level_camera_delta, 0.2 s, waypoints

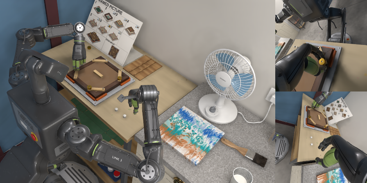R 63 994 903, 1 100 0, -27 0 96, 31, tips 15 24 124, 23 70 125, 6 70 125, -10 41 66, -21 39 59. L -264 1129 1332, 0 100 -1, -6 1 100, 27, tips 14 -26 124, 23 -69 126, 5 -66 125, -9 -40 59, -21 -40 53. Base. Camera 1191, 6 70 71, 100 -8 0

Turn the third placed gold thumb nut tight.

R501500500500500500500t500500500i501500500m499500500r500500500l499500499 L501500499500485500499t501500500i500500500m500501500r500500499l501500500 B500500500
